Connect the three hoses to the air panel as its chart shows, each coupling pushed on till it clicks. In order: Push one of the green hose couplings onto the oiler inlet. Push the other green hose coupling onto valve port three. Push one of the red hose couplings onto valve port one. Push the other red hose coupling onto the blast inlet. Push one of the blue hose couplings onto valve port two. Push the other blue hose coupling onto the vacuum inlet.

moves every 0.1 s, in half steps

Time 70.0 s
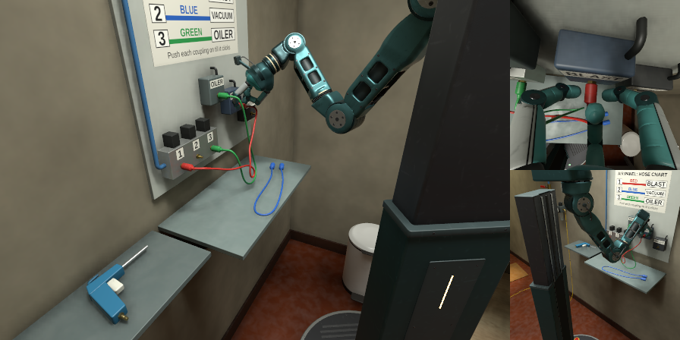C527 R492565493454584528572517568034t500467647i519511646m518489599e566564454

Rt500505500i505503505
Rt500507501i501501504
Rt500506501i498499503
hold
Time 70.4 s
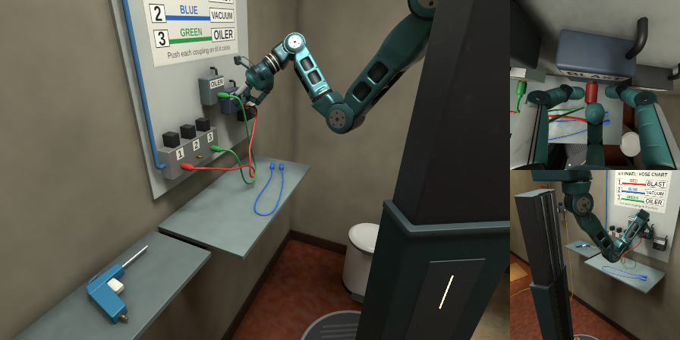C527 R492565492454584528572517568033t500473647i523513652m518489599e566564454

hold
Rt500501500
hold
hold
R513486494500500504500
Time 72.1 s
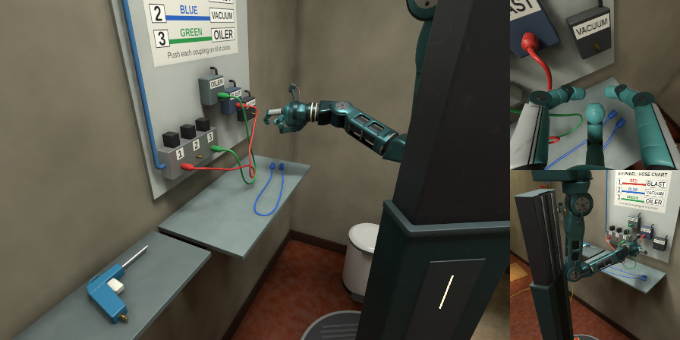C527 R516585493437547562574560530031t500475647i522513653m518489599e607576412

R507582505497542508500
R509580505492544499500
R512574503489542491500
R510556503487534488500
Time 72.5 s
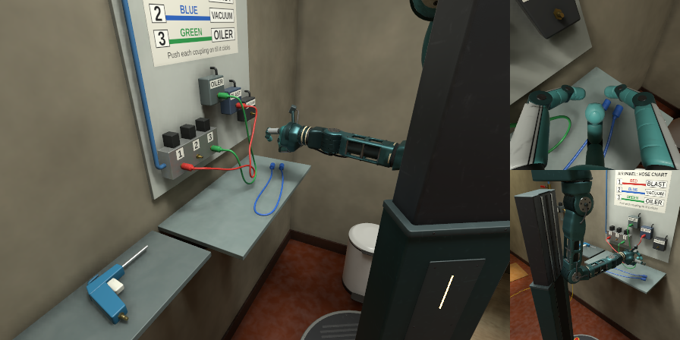C527 R518602494458550576579561504031t500475647i522513653m518489599e611575414

R506542501488526486500
R504536499486522484500
R502536498486520482500
R498540502479524475500
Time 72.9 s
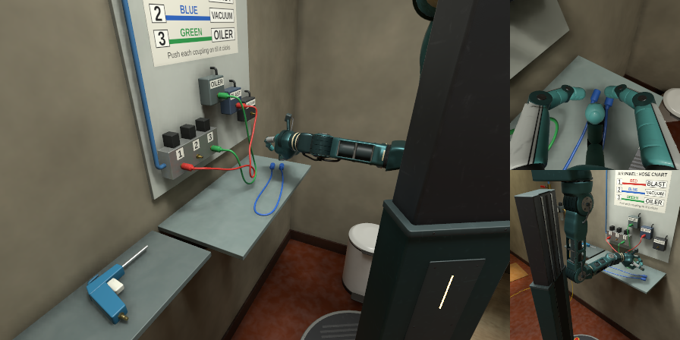C527 R520610494477561576584552484031t500475647i522513653m518489599e607576418

R491544505470526468500
R481538506466522466500
R475530509468516468500
R477518509475510477500
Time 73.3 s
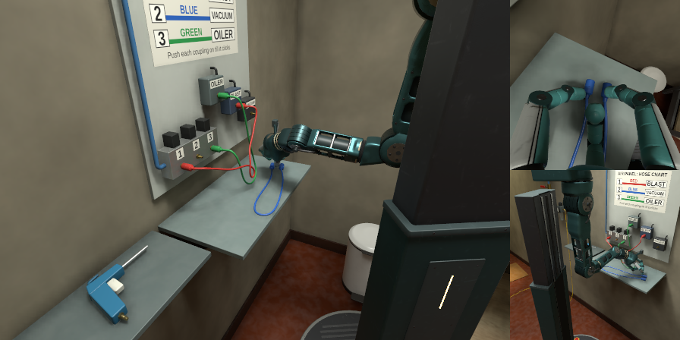C527 R517619495504578563589526462031t500475647i522513653m518489599e591576426

R483508508482506486500
R491502505489504491500
R496500503495502495500
hold
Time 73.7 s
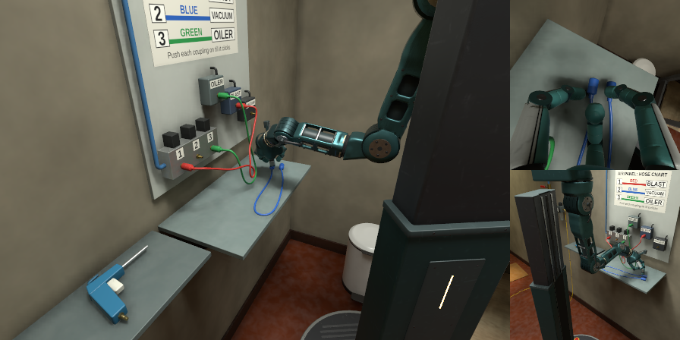C527 R515620496512583555589515457031t500475647i522513653m518489599e584575429

R498500502
hold
hold
hold
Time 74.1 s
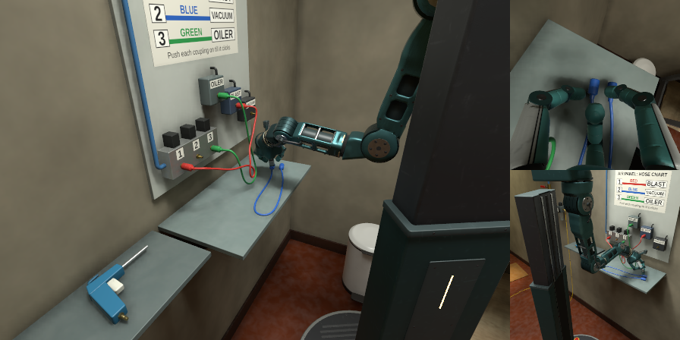C527 R515620496512583555589515457031t500475647i522513653m518489599e584575429

R497514510498502500500
R494528517498504500500
R494532513
R498528504
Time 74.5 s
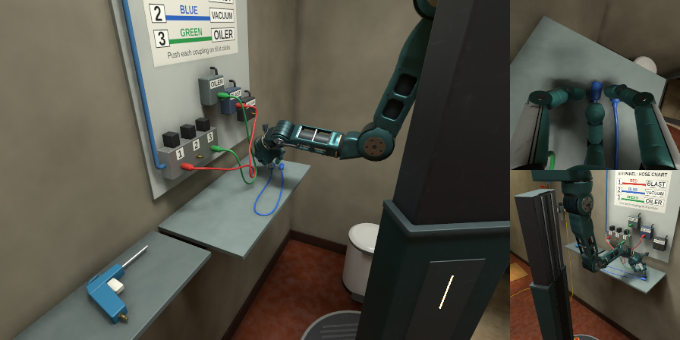C527 R514625499513583554588515455031t500475647i522513653m518489599e581575431

R500520500
R500512500
hold
hold
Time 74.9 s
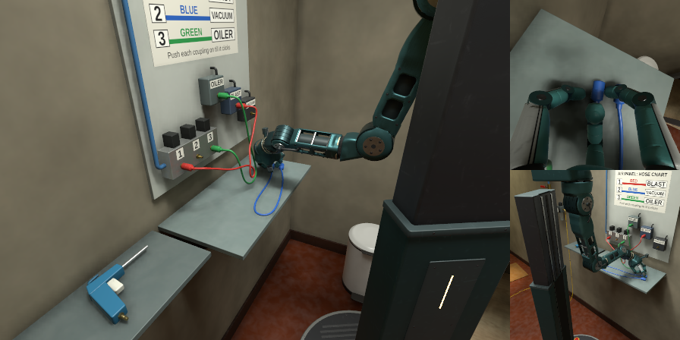C527 R514627499513583554588515456031t500475647i522513653m518489599e581575431

hold
hold
Rt500511499i490494500
R502500498i481489491
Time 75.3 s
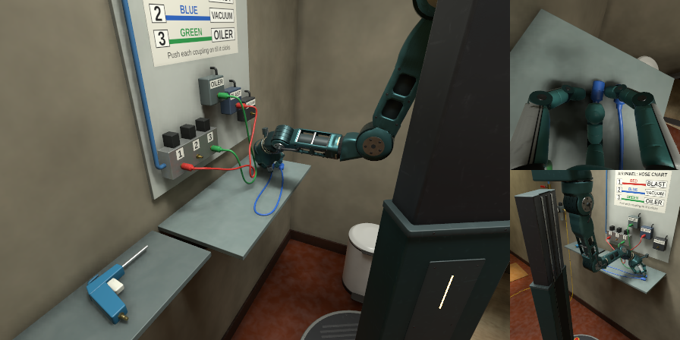C527 R514628499513583554588515456029t500477647i521512653m518489599e581575431

Ri481489491
Rt500506498i482490489
Rt500511494i482490489
Rt500513493
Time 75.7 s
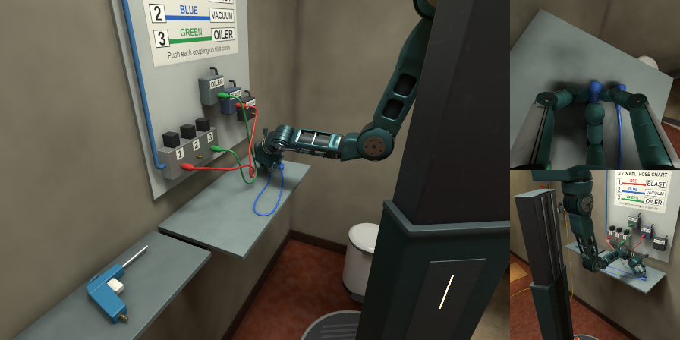C527 R514627498513583554588515456020t500481648i514508651m518489599e581575431

Rt500514493i483490489
Rt500515492
Rt500517491
hold
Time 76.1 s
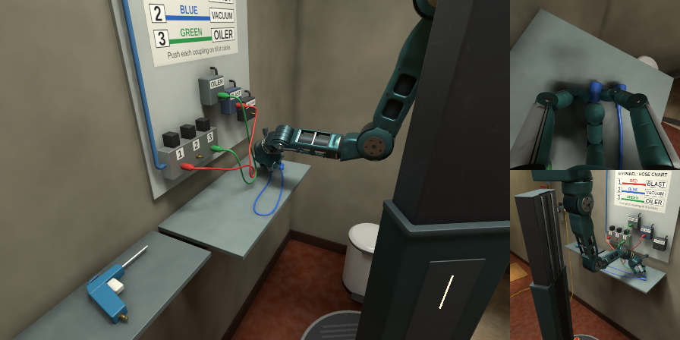C527 R514627498513583554588515456020t500483647i515508651m518489599e581575431

hold
hold
R507484495504500502500
R514466488511498509500
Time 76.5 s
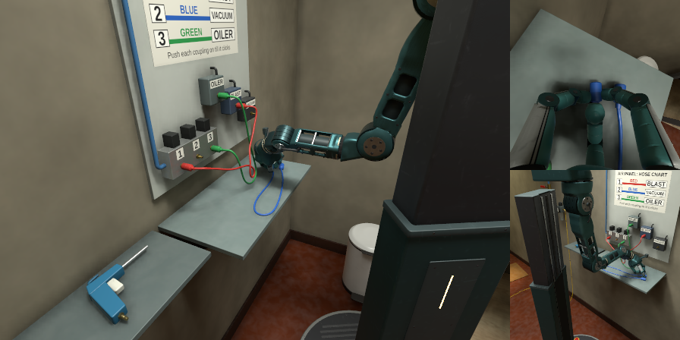C527 R514627498513583555588516456019t500485646i516509651m518489599e582575430

R519454474522490519500
R519450462531482528500
R502454448532470534500
R483462439530460536500
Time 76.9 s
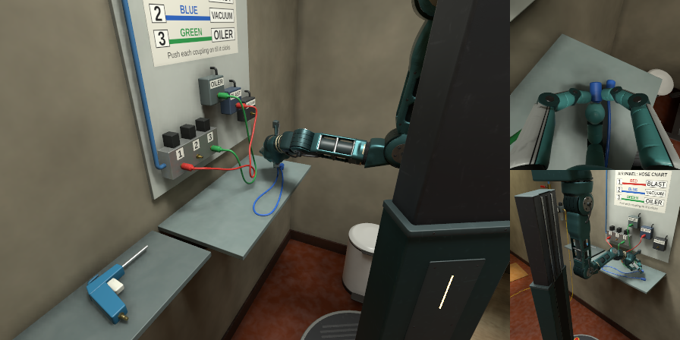C527 R516616491491572569588539472019t500485646i516509651m518489599e599577422

R468468436522454533500
R458470434517452528500
R454468436513450522500
R456466436510448513500
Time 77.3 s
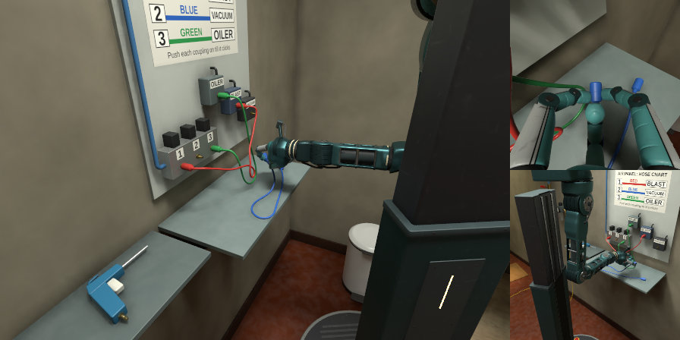C527 R508609478454557569581558507019t500485646i516509651m518489599e610576419

R461466441507452507500
R468468448504458500500
R470468448503462494500
R469460438502458486500
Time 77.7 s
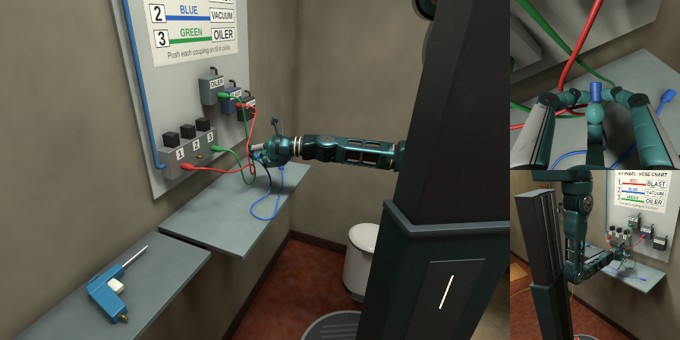C527 R500602466434553554574558533019t500485646i516509651m518489599e612575417

R466452429500456482500
R461450425501458476500
R456450418502462470500
R448456415502468464500
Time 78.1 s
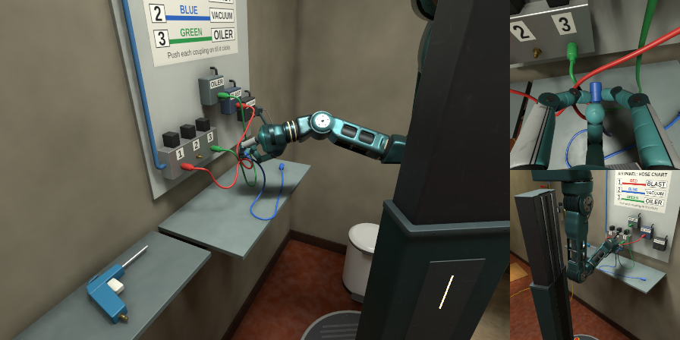C527 R492593450431564534570545556019t500486646i516509651m518489599e606576420

R437464420503474460500
R429478435503480460500
R429492451502488464500
R441498475503494474500
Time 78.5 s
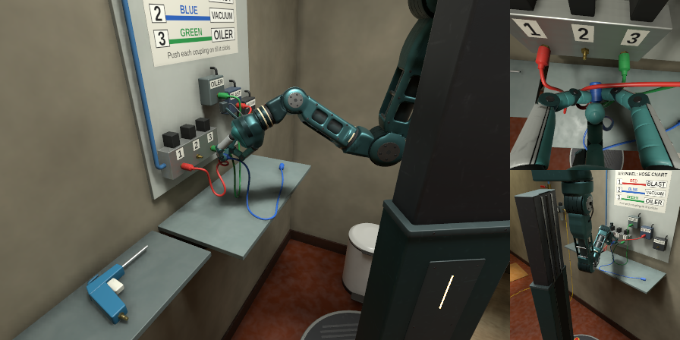C527 R479588436446580528571525566019t500486646i516509652m518489599e581575425

R457500493502498484500
R476500501501498492500
R490500503
R496500501
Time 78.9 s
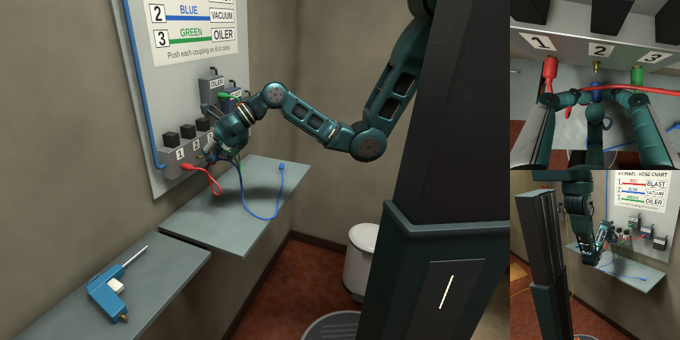C527 R472588435452583528572518567019t500486646i516509652m518489599e571572425

R498500500500500500500
R498500500
hold
hold
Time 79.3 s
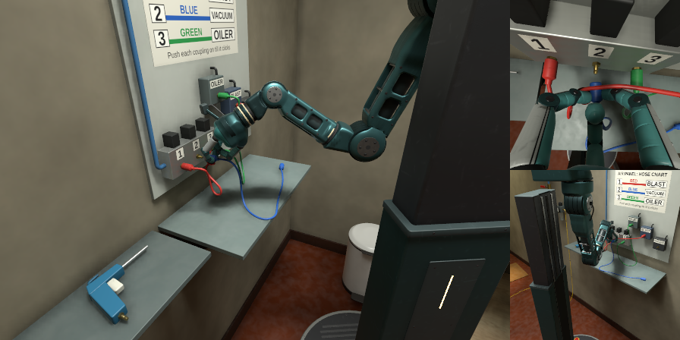C527 R472588435452583528572518567019t500486646i516509652m518489599e571572425

hold
hold
hold
hold
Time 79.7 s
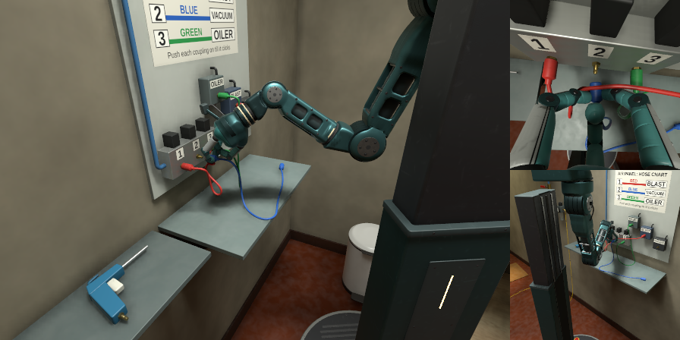C527 R472588435452583528572518567019t500486646i516509652m518489599e571572425

hold
hold
R517512492496500487500
R532522484493500477500
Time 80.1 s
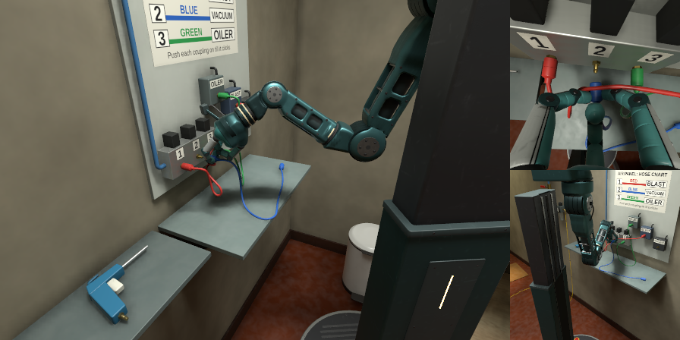C527 R473589435455585527572517567019t500486646i516509652m518489599e571572425

R539526479492500471500
R541528479492500471500
R541528479492500471500
R539528479492500471500
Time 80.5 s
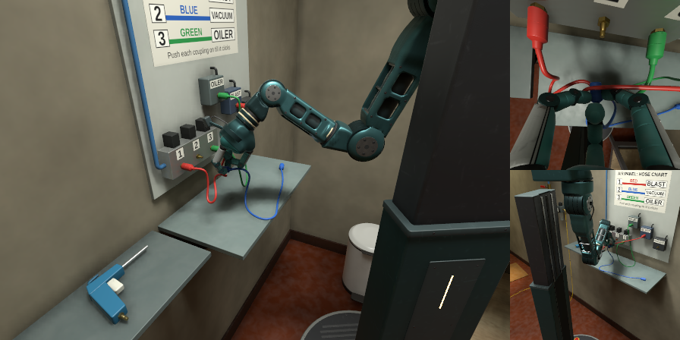C527 R482595430473594522574506566019t500486646i516509652m518489599e570572425

R539528479490500470500
R537528480491500473500
R524518487494500483500
hold
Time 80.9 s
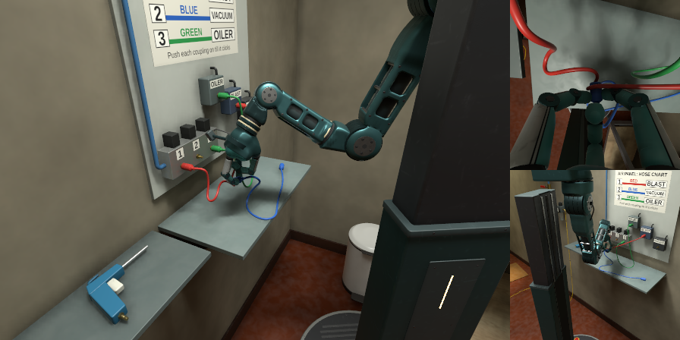C527 R490601427490598516575497566019t500486646i516509652m518489599e568571425

hold
hold
hold
hold
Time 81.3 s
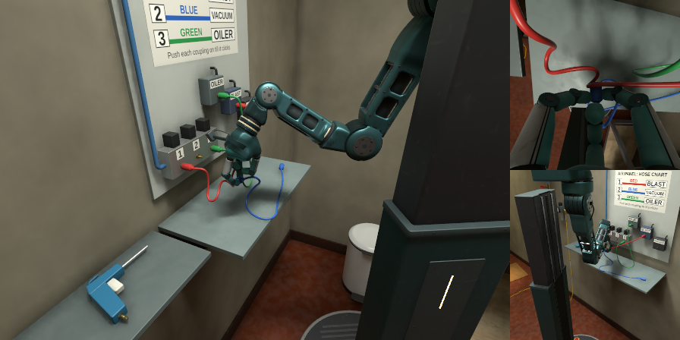C527 R490601426491598516575497566019t500486646i516509652m518489599e568571425

hold
hold
hold
hold
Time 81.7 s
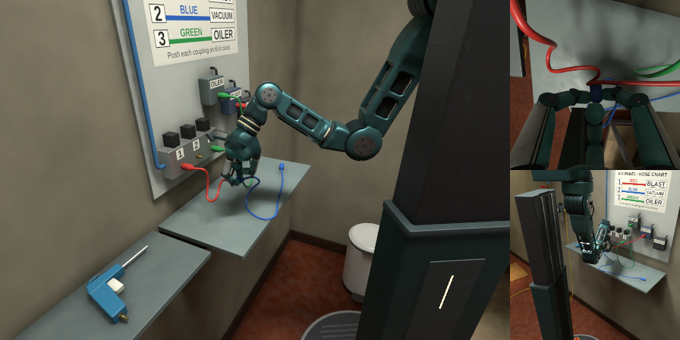C527 R490601426491598516575497566019t500486646i516509652m518489599e568571425

hold
R500500500500500498500
hold
hold
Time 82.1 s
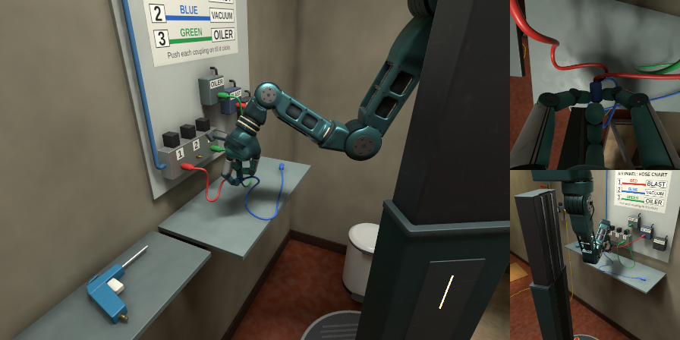C527 R490601426491598516575496566019t500486646i516509652m518489599e568571425

hold
hold
hold
hold
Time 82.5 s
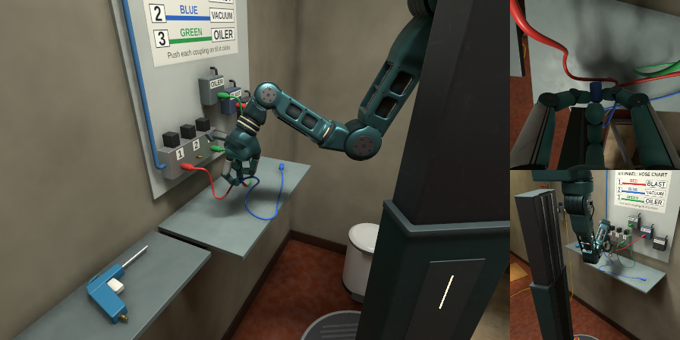C527 R490601426491598516575496566019t500486646i516509652m518489599e568571425

hold
hold
hold
hold
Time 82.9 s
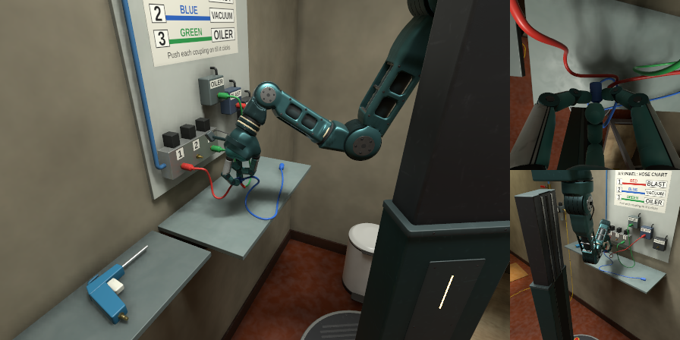C527 R490601426491598516575496566019t500486646i516509652m518489599e568571425

R500482500500500502500
R496462501501500506500
R489448505502502518500
R483448510504502531500
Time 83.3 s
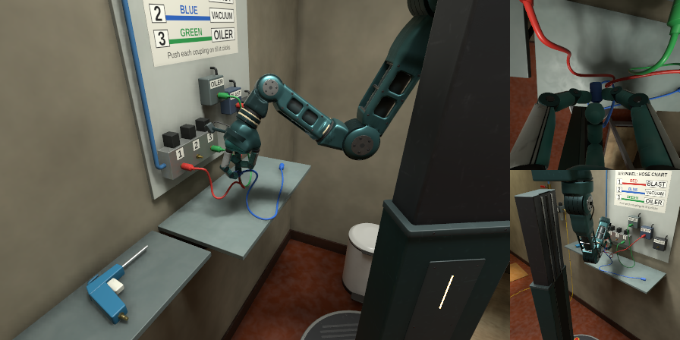C527 R489594427486598516575500566019t500486646i516509652m518489599e567571425

R476464513507502539500
R468482518508504545500
R457492523507504539500
R448496528504502529500
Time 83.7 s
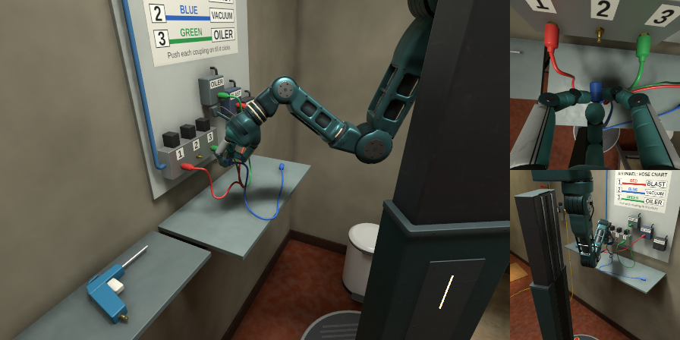C527 R481589430459589522574518565019t500486646i516509652m518489599e575574425

R448498526502500516500
R459500519501500508500
R476500511
R489500505
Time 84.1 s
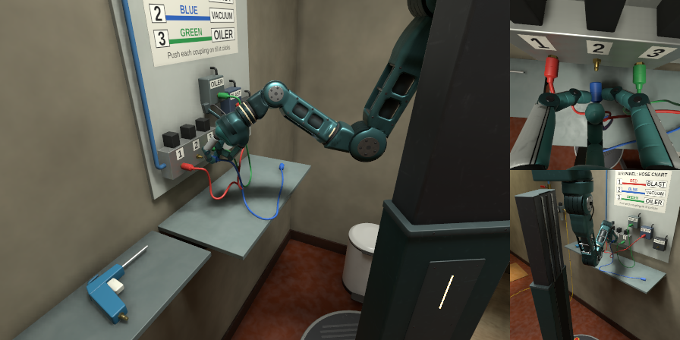C527 R472589435453585523573523565019t500486646i516509652m518489599e572573426

hold
hold
hold
hold
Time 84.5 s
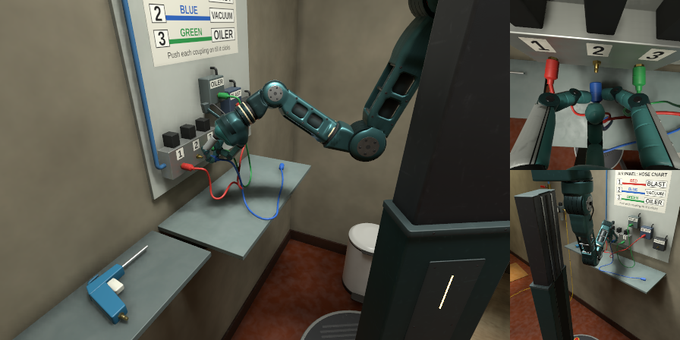C527 R472588435452585523573523565019t500486646i516509652m518489599e571572426

hold
R493500505
R487500508500502500500
R483500508
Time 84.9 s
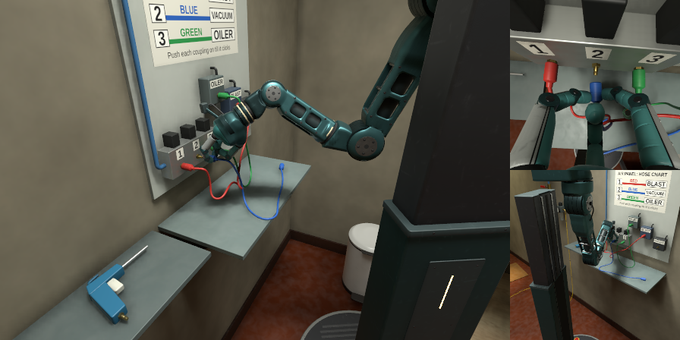C527 R471589436453585523573523565019t500486646i516509652m518489599e570572426

R483500506
R485500508
R485500508
R483500510
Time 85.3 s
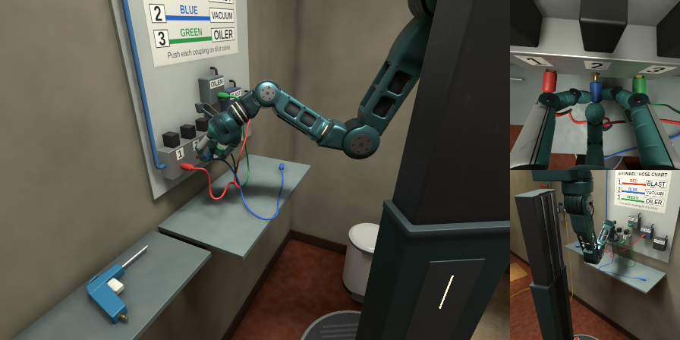C527 R468589437453585523573523564019t500486646i516509652m518489599e567571427

R480500514502500500500
R476500517
R471500519
R469500520t500499500
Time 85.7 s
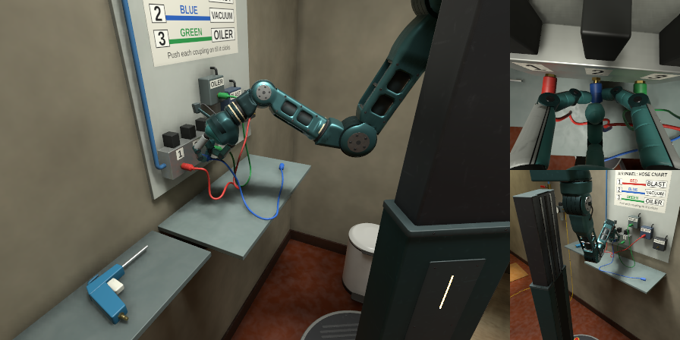C527 R466589438453585523573522565019t500486646i516509651m518489599e565570428

R469500520t500501498
Rt500502496
Rt500508494
R487500506t500513493
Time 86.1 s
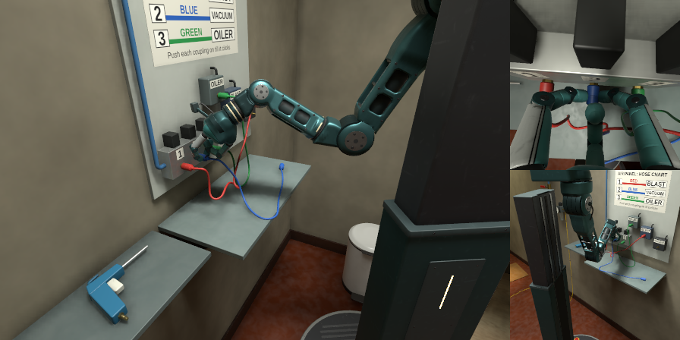C527 R465589439453585523573523565019t500480645i511506648m518489599e564569428

R496500501t500520490
R496500500
R496500501
hold
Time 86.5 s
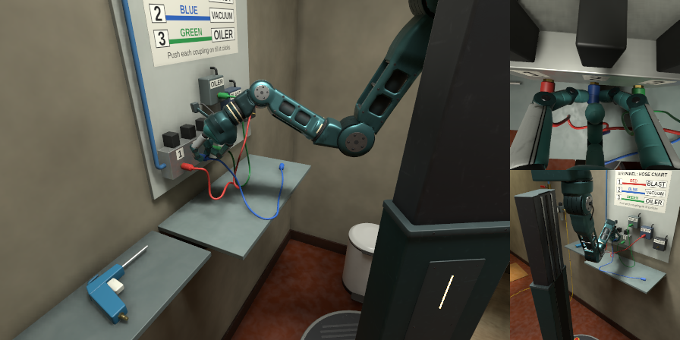C527 R465589439453585524573523564019t500481646i512507649m518489599e565570428

hold
R500500502
R502500500
hold
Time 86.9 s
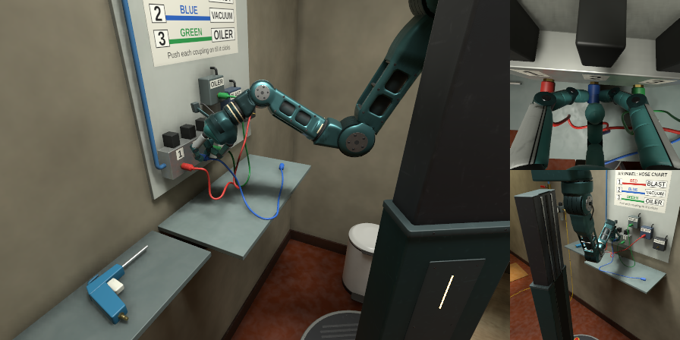C527 R465589439453585524573523564019t500482646i512507649m518489599e565570428

hold
R502502500
hold
hold
Rt500484503i509505499
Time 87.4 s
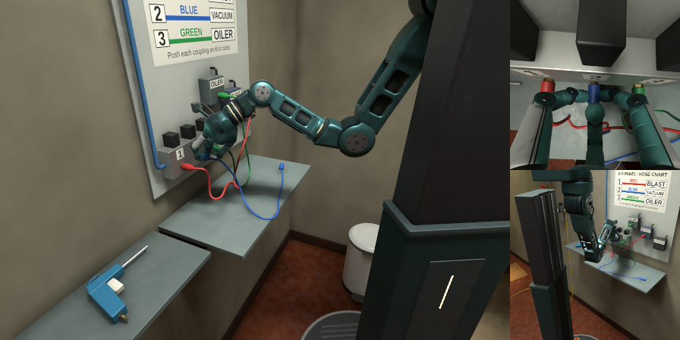C527 R465589439453585524573523564019t500482646i513507649m518489599e565570428

Rt500484501
R502500500t500487499i509505499
R500498500t500496499i510506503
Rt500504500i504502504
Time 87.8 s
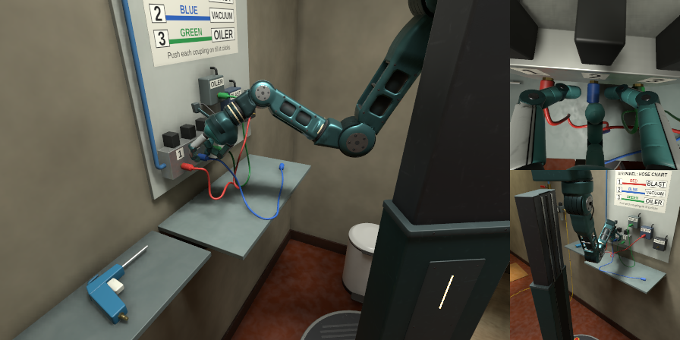C527 R465589439453585524573523564037t500468646i524514650m518489599e565570428

Rt500506501i501500503
Rt500506501
Ri498499501
hold
hold
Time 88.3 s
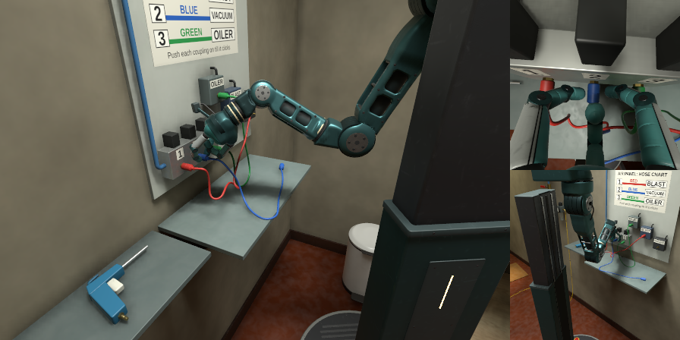C527 R465589439453585524573523564032t500474647i523513653m518489599e565570428

R511486495499498506500
R524472489498498514500
R542462487497500528500
R554460489495500542500
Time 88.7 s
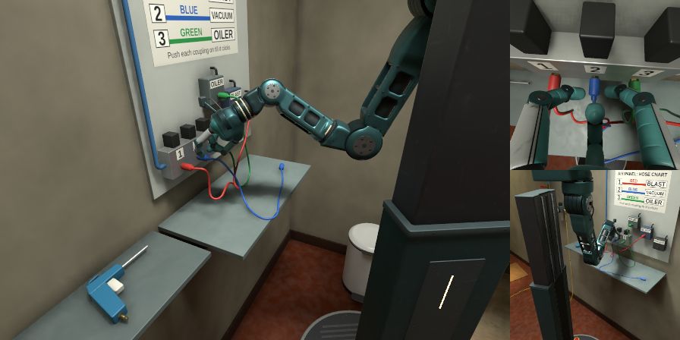C527 R469584437444580522570531565032t500474647i523513653m518489599e572573427

R562468492494504550500
R559482495494508552500
R550506500496512548500
R544526505497518540500
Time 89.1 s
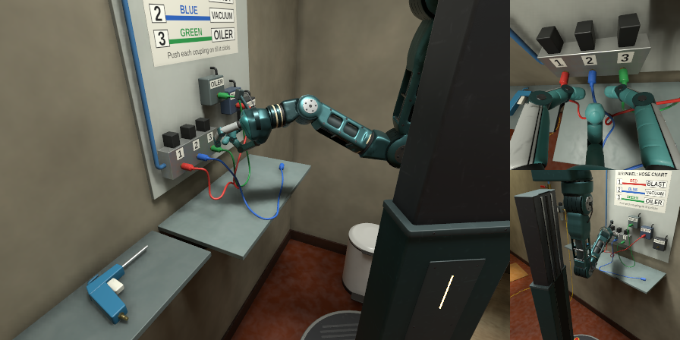C527 R480579436421557523557556560032t500474647i523513653m518489599e598577423

R539542511499524528500
R536544517499526522500
R537546523498528516500
R546550534497538510500
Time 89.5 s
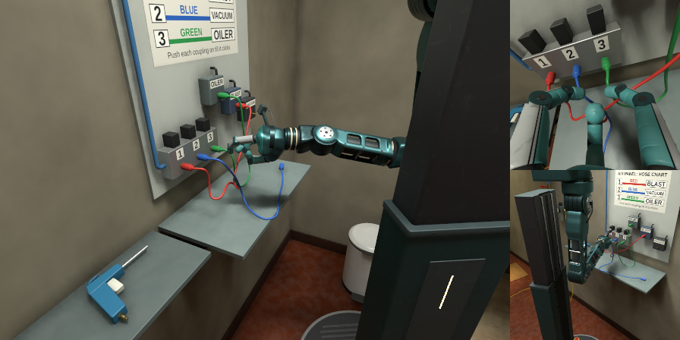C527 R488587439418543537557566549032t500474647i523513653m518489599e611576422

R549548540498544504500
R549542542496544498500
R547540544495542491500
R546540550492542483500
